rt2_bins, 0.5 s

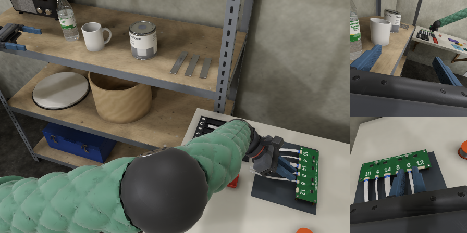R 464 -957 59, -5 -84 -53, -100 6 0, 17. L 727 66 187, 10 -99 -7, -100 -10 1, 110. Camera -125 -773 831, 67 20 -72, 28 -96 -1

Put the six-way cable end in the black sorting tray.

0 129 118 116 128 128 128 215 128 129 128 128 128 128 0
